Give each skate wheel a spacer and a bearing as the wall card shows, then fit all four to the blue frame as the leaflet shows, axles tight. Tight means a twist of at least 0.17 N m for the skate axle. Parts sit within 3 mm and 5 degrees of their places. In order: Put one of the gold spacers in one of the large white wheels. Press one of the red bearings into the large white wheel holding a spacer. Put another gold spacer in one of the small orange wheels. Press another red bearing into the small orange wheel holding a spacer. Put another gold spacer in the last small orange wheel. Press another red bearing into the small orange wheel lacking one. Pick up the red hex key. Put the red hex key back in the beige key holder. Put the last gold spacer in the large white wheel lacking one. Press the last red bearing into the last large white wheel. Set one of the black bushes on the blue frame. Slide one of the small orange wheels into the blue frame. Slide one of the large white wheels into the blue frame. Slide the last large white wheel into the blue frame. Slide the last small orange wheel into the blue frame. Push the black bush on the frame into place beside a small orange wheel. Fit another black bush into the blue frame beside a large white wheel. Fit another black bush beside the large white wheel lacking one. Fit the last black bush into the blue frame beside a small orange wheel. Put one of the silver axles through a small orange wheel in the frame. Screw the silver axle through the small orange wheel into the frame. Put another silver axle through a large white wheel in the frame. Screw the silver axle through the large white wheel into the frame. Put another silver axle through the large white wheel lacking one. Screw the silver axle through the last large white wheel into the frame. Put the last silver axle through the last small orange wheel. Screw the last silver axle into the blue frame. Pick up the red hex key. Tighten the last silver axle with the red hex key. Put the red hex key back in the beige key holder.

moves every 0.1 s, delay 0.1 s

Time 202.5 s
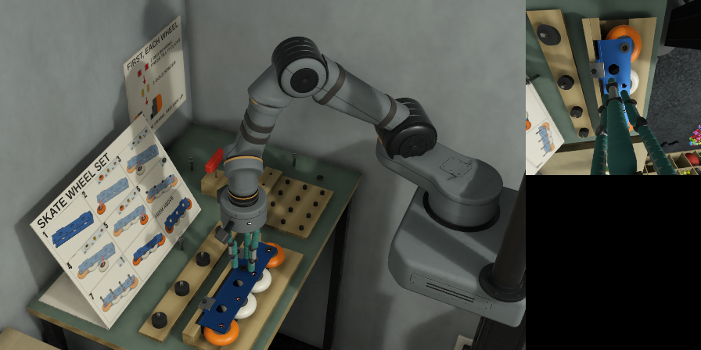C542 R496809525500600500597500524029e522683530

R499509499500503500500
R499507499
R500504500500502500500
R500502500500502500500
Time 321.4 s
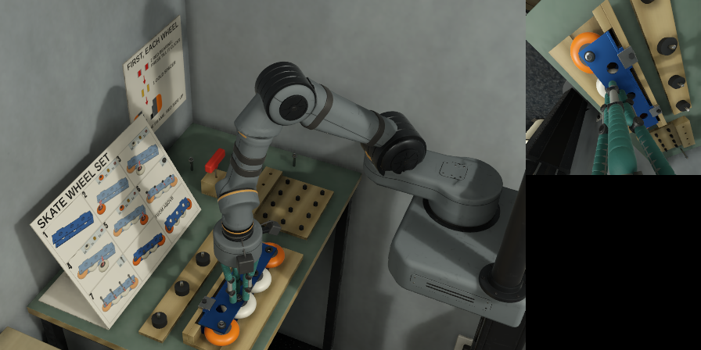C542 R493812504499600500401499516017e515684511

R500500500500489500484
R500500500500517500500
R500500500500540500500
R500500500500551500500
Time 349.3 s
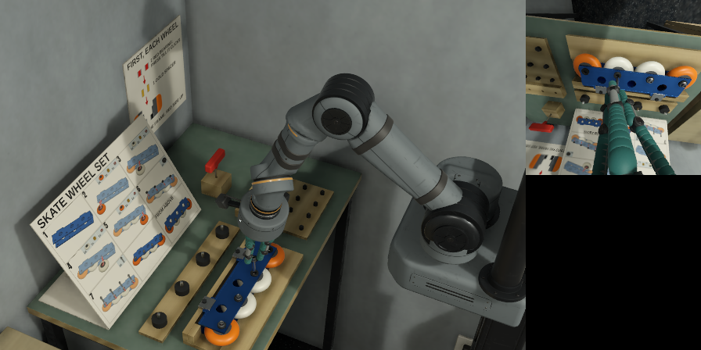C542 R501801523486596522538526411018e540680496

R500502500500491501500
R500502500
R500502500
R500503500
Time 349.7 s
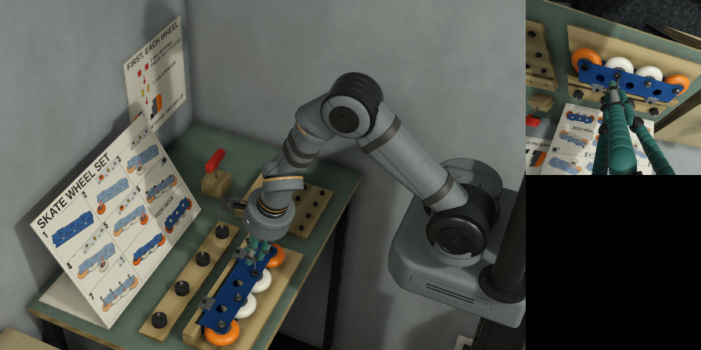C542 R501802523481596520550527418018e543680497

R500504500
R500504500
R500503500
R500502500
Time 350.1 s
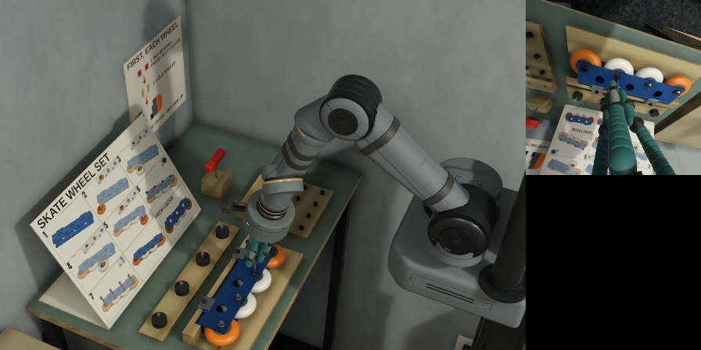C542 R501803523481596520550527417018e543682497

hold
R500501500
hold
hold
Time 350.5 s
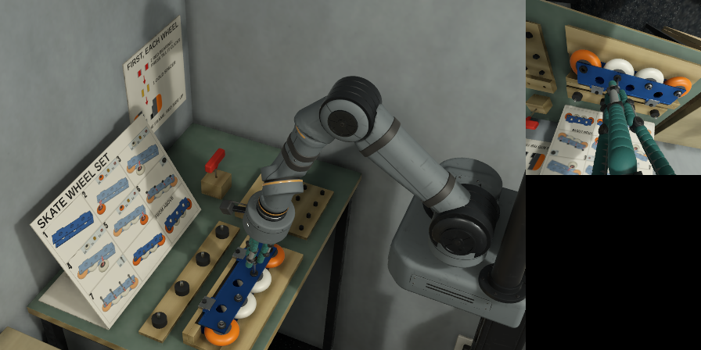C542 R501804523481596520550527417018e543682497

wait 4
R500502499
R500504499
R500505500
R500506500
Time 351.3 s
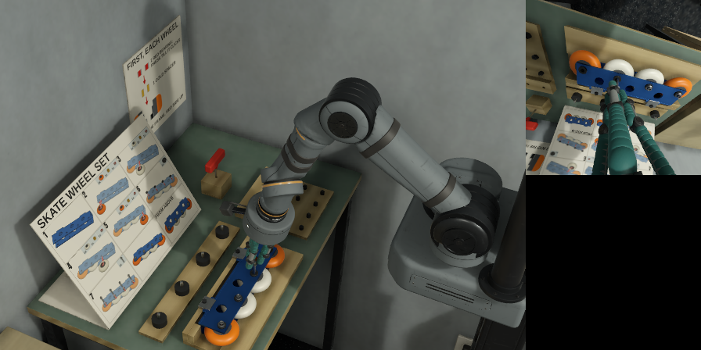C542 R501805523481596520550527417018e543683497

hold
hold
R500500500
hold
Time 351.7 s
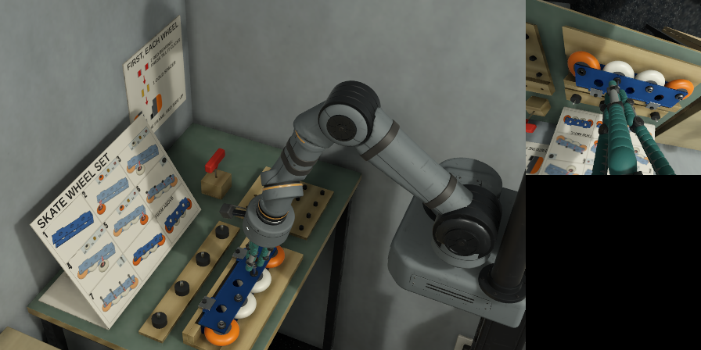C542 R501807523481596520550527417018e543685497

hold
hold
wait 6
R500504500
R500507500
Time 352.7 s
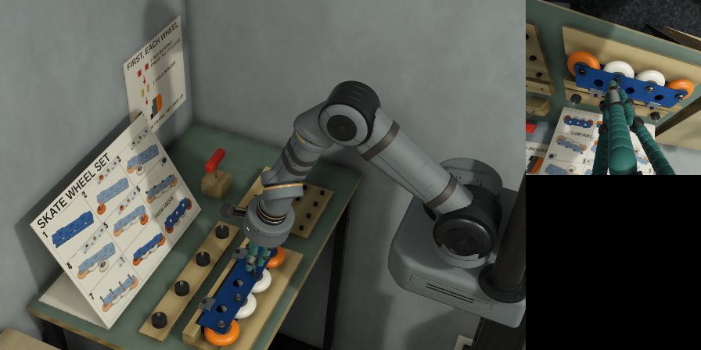C542 R501807523481596520550527417018e543685497

R500508500
R500507499
R500506499
R500504500500500500510
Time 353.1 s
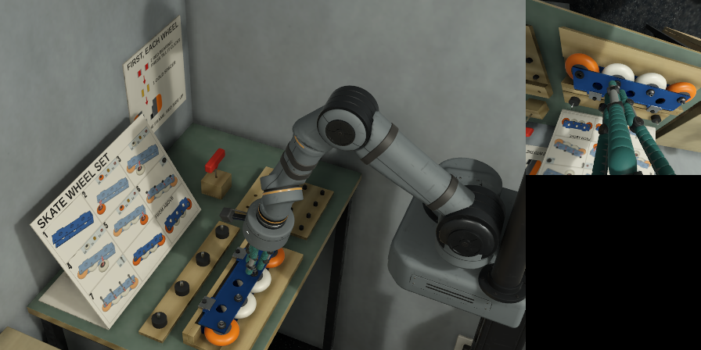C542 R501810523481596520550527417017e542688498

R500503500500500500507
hold
hold
R500498500
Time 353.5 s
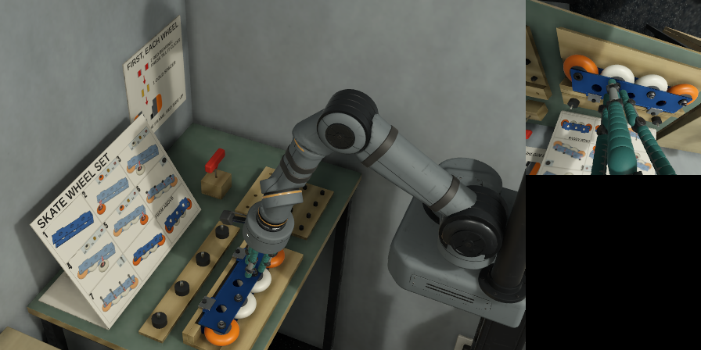C542 R501811523481596520550527417024e542689498

R500493500499500499500
R500488500498500498500
R499489500495500495497
R500493499492500492500e470480521
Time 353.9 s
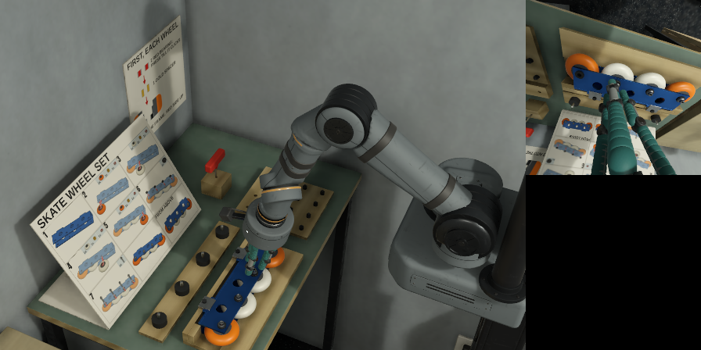C542 R501808523482597519550525417024e541686498

R500498500490500491500e467486528
R501501499489500491500
R502504499490500492500
R501506498492500494500
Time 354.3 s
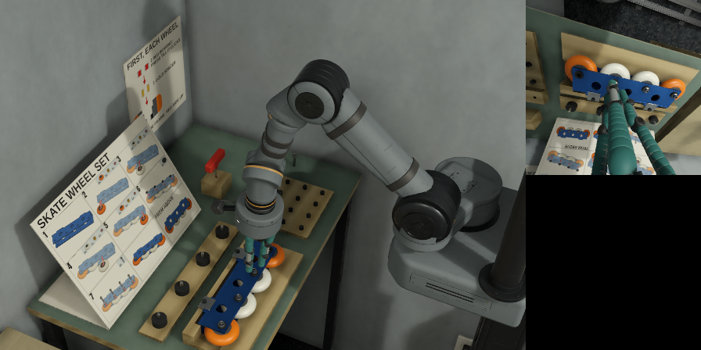C542 R501806523494600507552509415021e528679508

R501505498495500497500
R500502499498500499500
hold
R500500500
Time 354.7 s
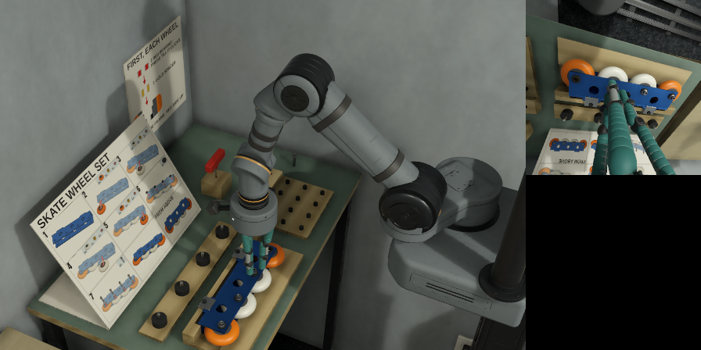C542 R501808522500600500552500415021e524681513

hold
R500503500
R501506500
R500507500
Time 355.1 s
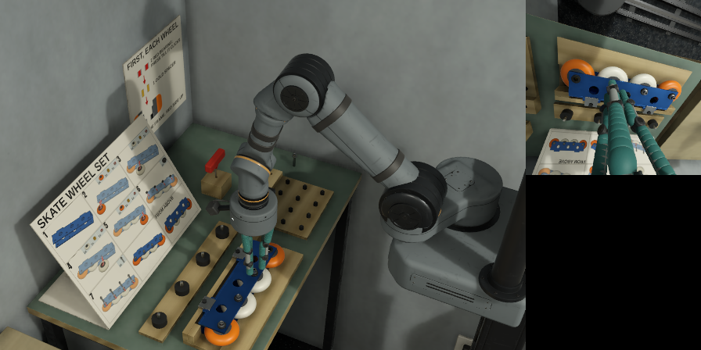C542 R501809522500600500552500415021e524681513

R500505500
R500503500
hold
R500501500
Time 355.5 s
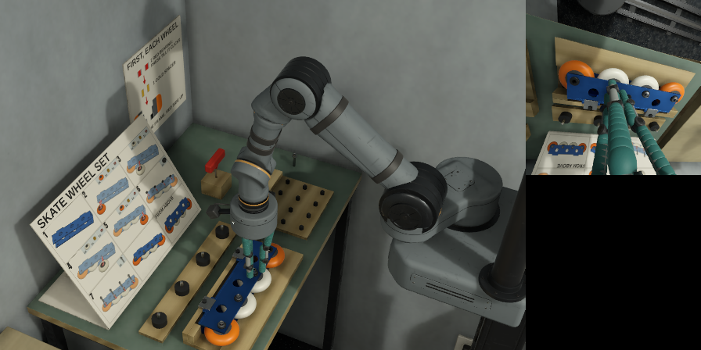C542 R502811522500600500552500415021e522683513

R500501500500500500479
hold
hold
hold
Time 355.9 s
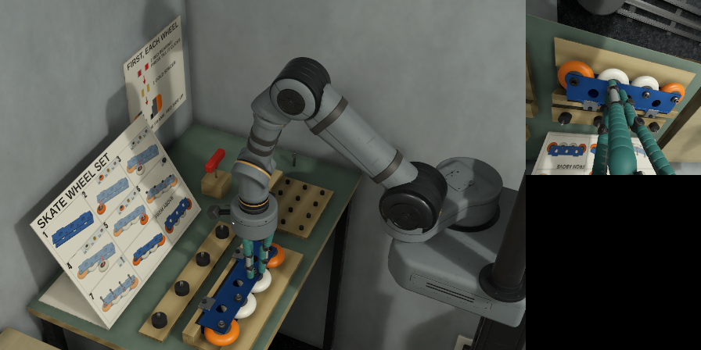C542 R502811522500600500552500415017e522683513

hold
hold
hold
hold
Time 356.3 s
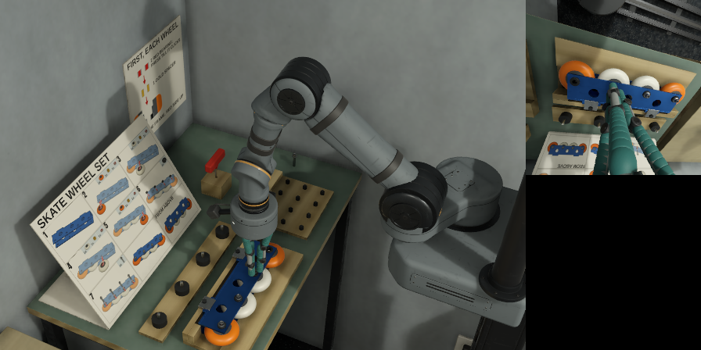C542 R502811523500600500552500415009e522683513

R500500499500501500500
R500500499500518500500
R500500499500540500500
R500500499500552500500
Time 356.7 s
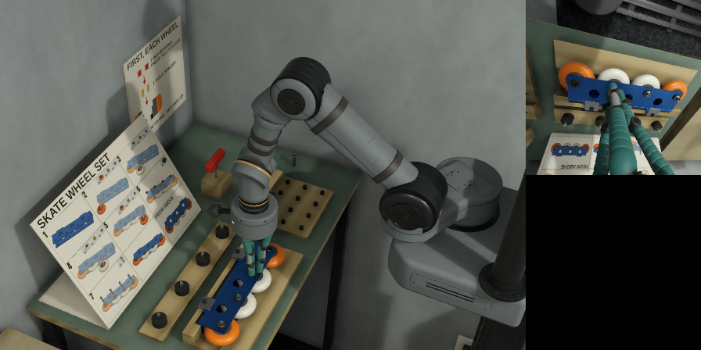C542 R502811523500600500543500410008e523683513

R500500499500553500500
R500500499500536500500
R500500499500514500500
hold
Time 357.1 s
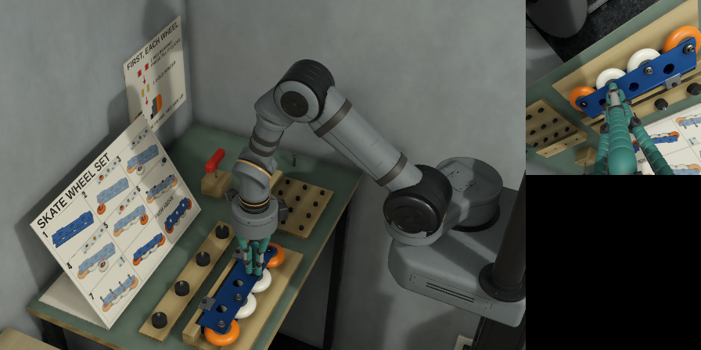C542 R502811523500600500476500403008e524684512

hold
R500500499500499500510
R500500499500495500508
R500500499500477500500
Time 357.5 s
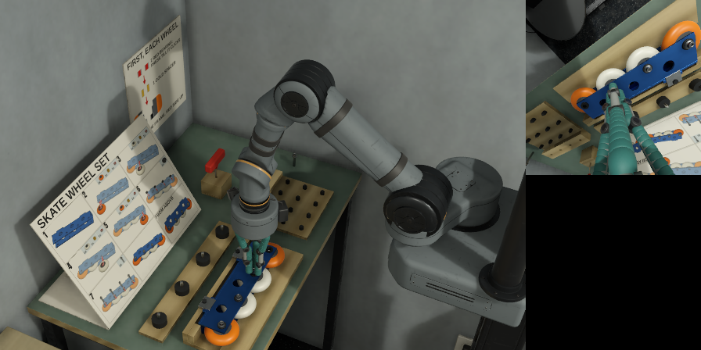C542 R502811522500600500474500403010e524684512

R500500501500458500500
R499500501500448500500
R499500500499446500500
R500500500499446500500
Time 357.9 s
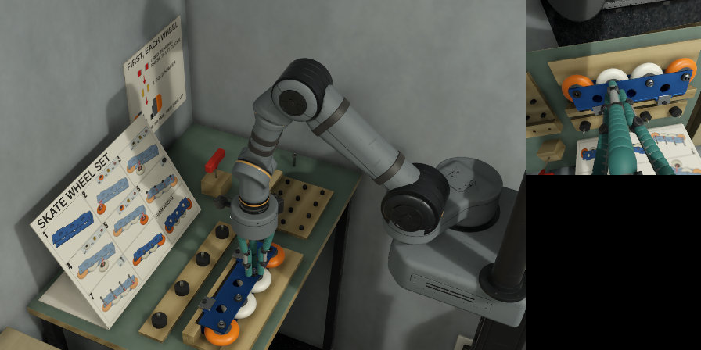C542 R502811522500600500527500404017e523683513

R500500501500445500500
R501500500500445500500
R500500500499445500500
R500500500499446500500
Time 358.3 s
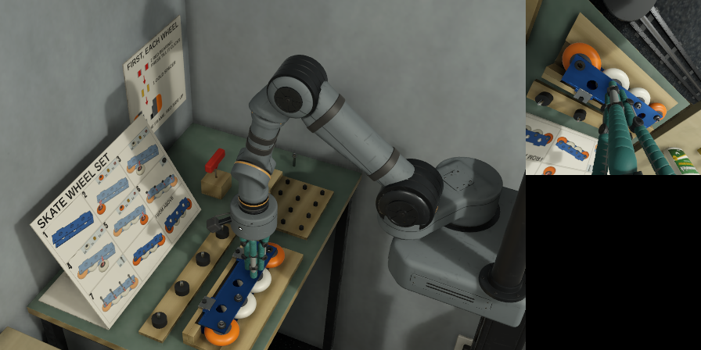C542 R502811522500600500589500454017e521682514

R500500501500446500500
R500500500500445500500
R500500499499445500500
R500500500499446500500
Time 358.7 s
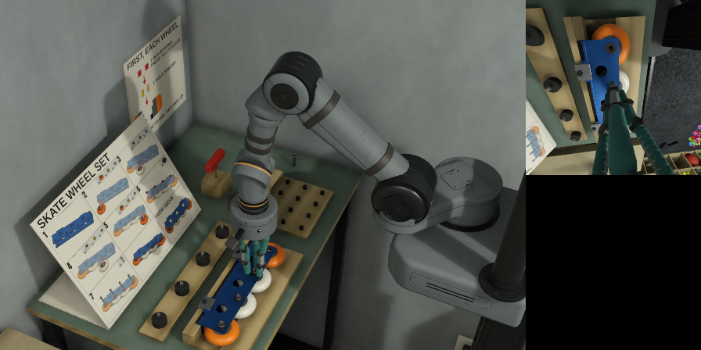C542 R502811522500600501594499534017e518681516

R500500501499446500500
R500500500499445500500
R500500500500445500500
R500500500500446500500
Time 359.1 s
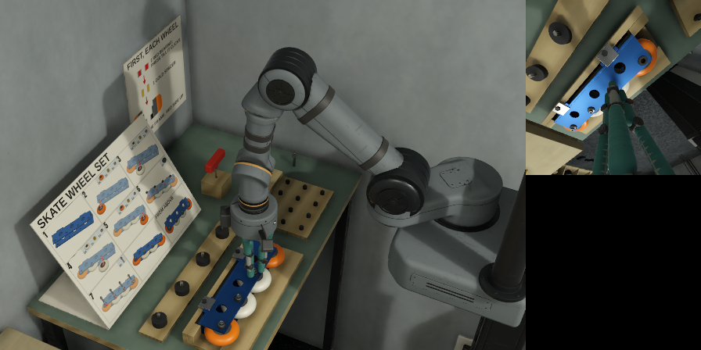C542 R501811522500600500549500587017e516681518

R500500500499446500500
R500500500499446500500
R500500501500445500500
R500500500500445500500
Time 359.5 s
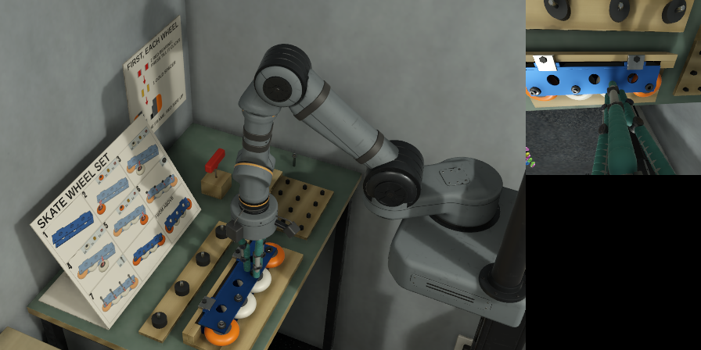C542 R501811522500600500460500591017e514680519

R500500499500446500500
R500500500499446500500
R501500500499445499500
R501501501499445499500
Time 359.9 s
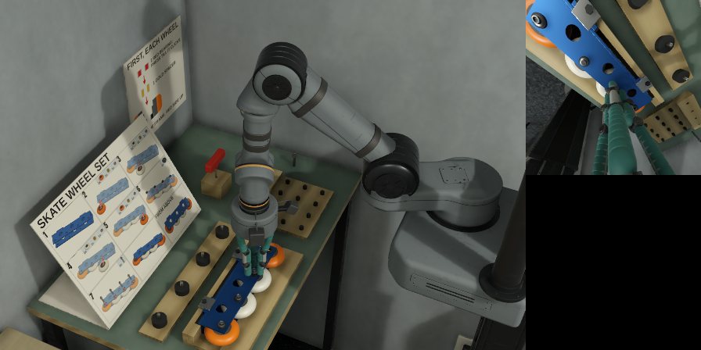C542 R501811522499600501405499532017e513679520

R500501500499446500500
R500500500499446500500
R500500500499449500496
R500500500499467499500
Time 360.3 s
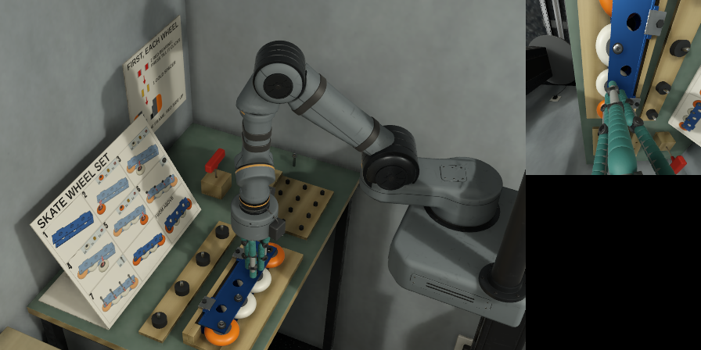C542 R501811522499600501412500452017e513679521

R500500500499489499483
R500500499499519500500
R500500500499543500500
R500500500500554500500
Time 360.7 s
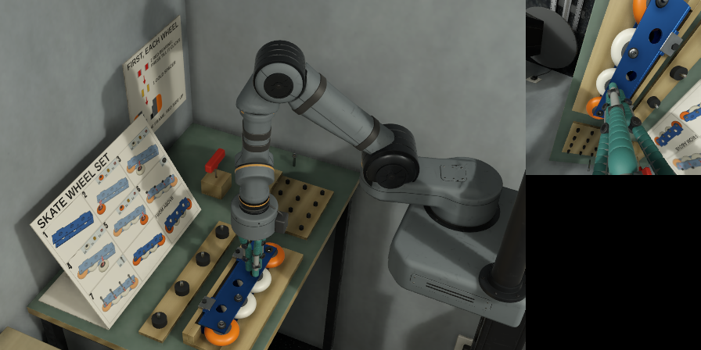C542 R502811522500600500422500438009e513680522

R500500500500555500500
R500500500501555500500e501500495
R500500500500555499500
R500500500500555500500
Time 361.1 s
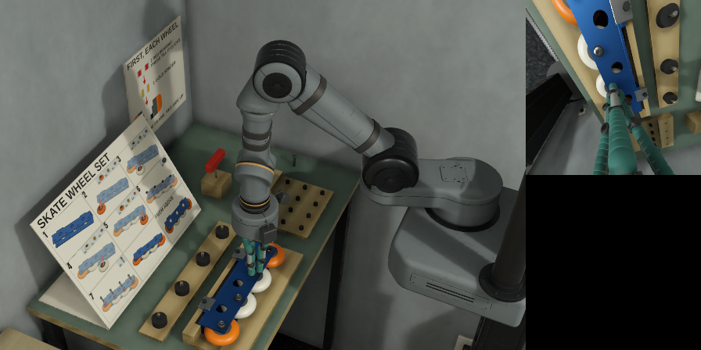C542 R502811522499600500400499504008e513680521

R500500500500554500500e504501495
R499500500500554499500
R500500500501555499500
R500500500501555500500
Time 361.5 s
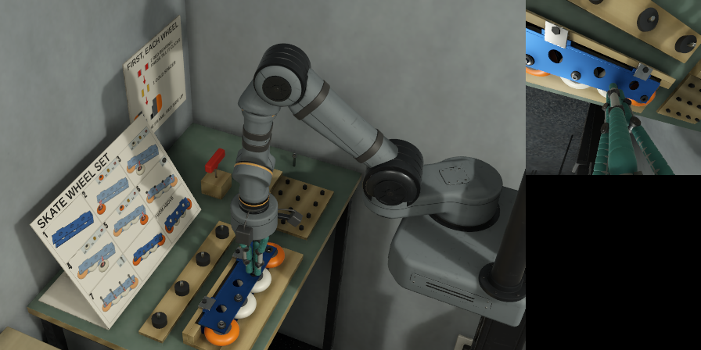C542 R502811522500600500443500582007e514680519

R500500500500555501500
R500500500500555501500
R500500500500555500500
R500500500501555500500
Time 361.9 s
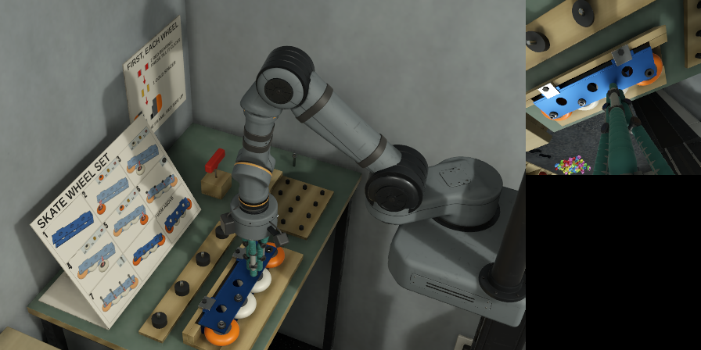C542 R502811522500600500523500597008e516681518

R500500500501554500500
R500500500500555500500
R500500500500555500500e508503495
R500500500501554500500
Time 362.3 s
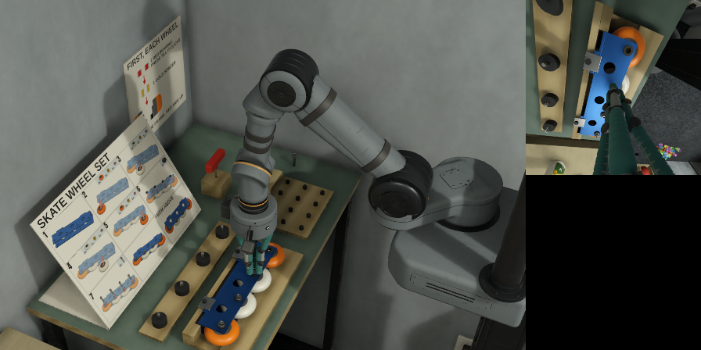C542 R501811522500600500587500549008e518681517

R500500499501555500500
R500500499501555500500
R500500499501554500500
R500500499501554500500
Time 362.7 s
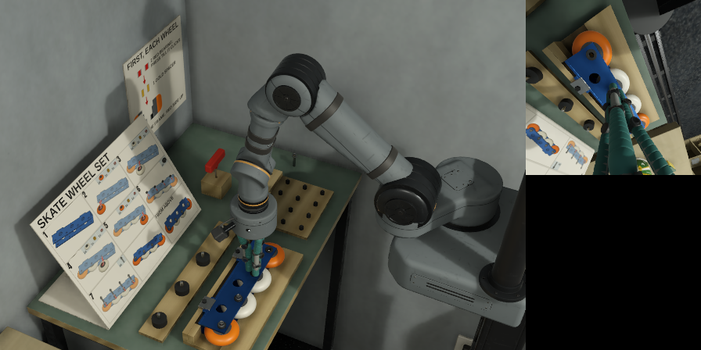C542 R501811523500600500595499469008e520682515

R500500499500555500500
R500500499500555500500
R500500499501555500500
R500500499501554499500
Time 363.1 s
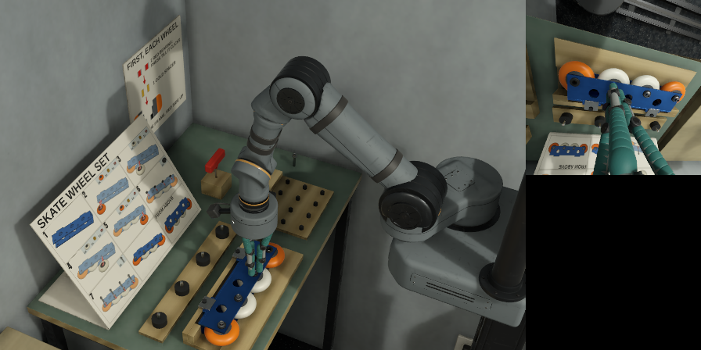C542 R502811523500600499551499414008e522683514

R500500499500551500500
R500500499500532500500
R500500499500511500500
hold
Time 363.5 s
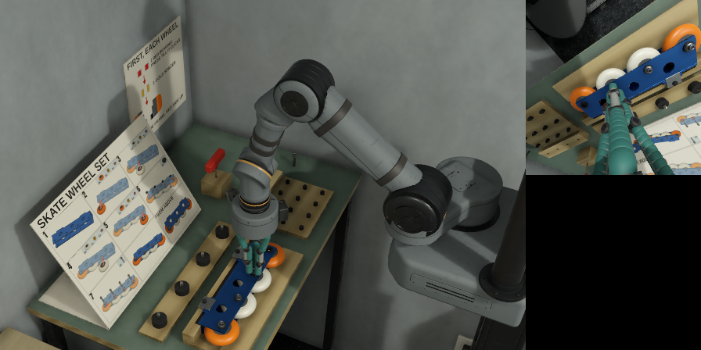C542 R502811523499600500477500403008e524684512

hold
R500500499500499499510
R500500499500495500509
R500500499500477500500
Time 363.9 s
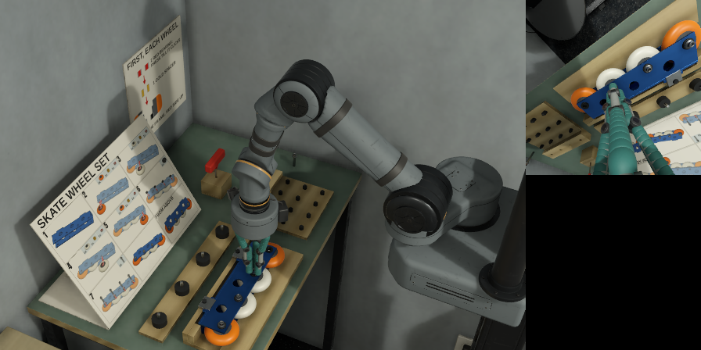C542 R502811523500600500474500403008e524684512

R499501500500457500500
R499500501499447500500
R500500500499445500500
R500500500500445500500
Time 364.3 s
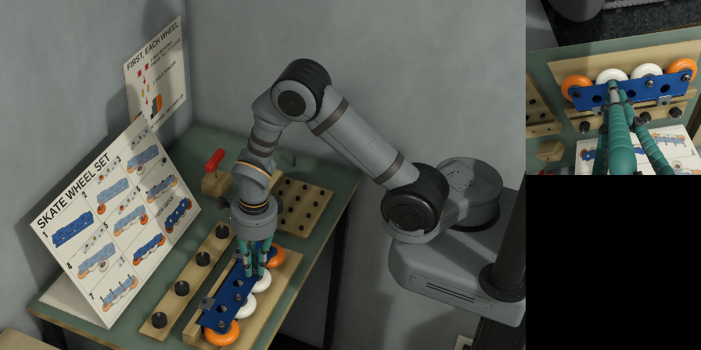C542 R502811522500600500527500404017e522683513

R500500500500445500500
R500500500499446500500
R500500500499446500500
R500500500499446500500
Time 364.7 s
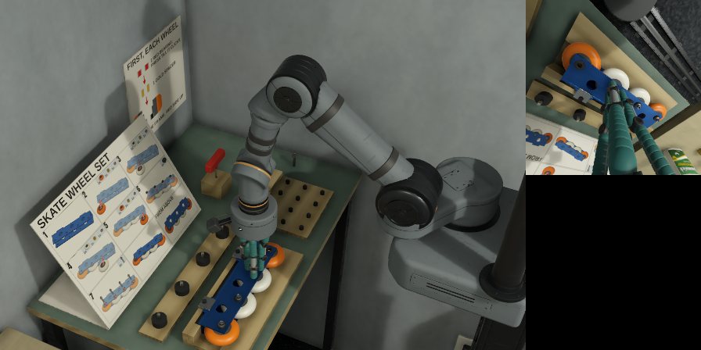C542 R501811522500600500589500455017e520682515

R500500500499445500500
R500500500500445500500
R500500501500445500500
R500500500499446500500e499499502
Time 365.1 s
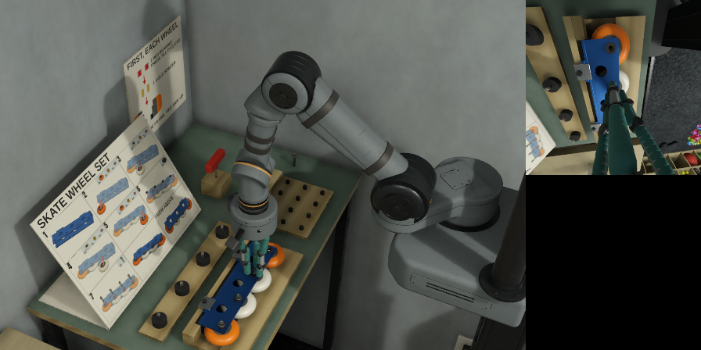C542 R501811522500600500594499534017e518682516

R500500500499445500500
R500500500499445500500
R500500500500445500500
R500500500500445500500
